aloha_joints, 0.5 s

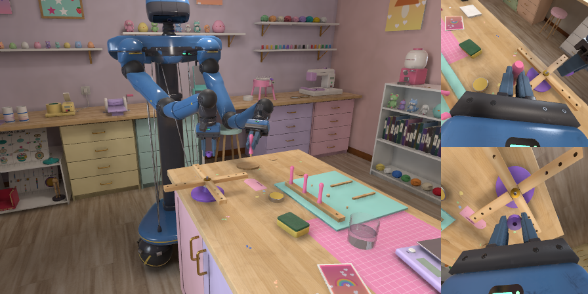R joints -20 59 52 0 -111 -139, 679 3 174, 0 0 -100, -35 -94 0, 29. L joints 8 37 82 43 -81 135, 747 161 209, 59 -59 -55, -71 -71 0, 12. Torso joints 587. Base. Camera 1765 -356 594, -88 33 -33, 36 93 -1
[0.143, 0.650, 1.439, 0.744, -1.408, 2.360, 0.13, -0.348, 1.032, 0.907, 0.001, -1.938, -2.432, 0.31, 0.587, 0.000, 0.000, 0.000]

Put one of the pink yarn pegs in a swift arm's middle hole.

[0.143, 0.649, 1.444, 0.744, -1.410, 2.361, 0.00, -0.348, 1.029, 0.914, 0.001, -1.943, -2.432, 0.00, 0.587, 0.023, 0.004, 0.013]
